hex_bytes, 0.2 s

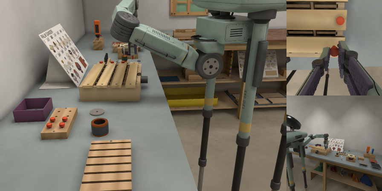R -61 312 1384, 0 100 0, 1 0 100, 16. Base. Camera 455, -1 38 93, 100 1 0

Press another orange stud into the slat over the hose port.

7C287F847800800800FFF800800800
